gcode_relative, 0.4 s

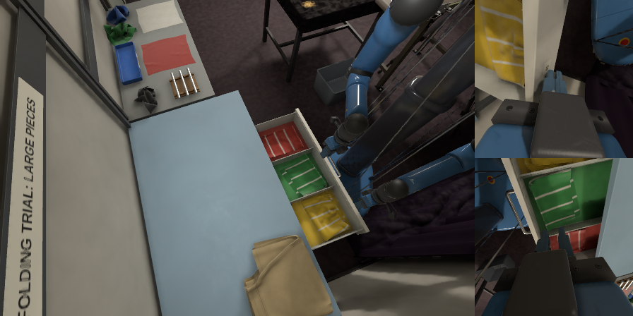R 300 -139 917, 16 -7 -98, 90 -40 17, 20. L 316 118 735, 33 -15 -93, -85 38 -36, 4. Base. Camera 848 -85 1826, -26 -32 -91, -72 69 -4

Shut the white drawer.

T2 G91 G1 X15.6 Y-7.1 Z-0.4 A-0.5 B-0.8 C0.0 S7.0
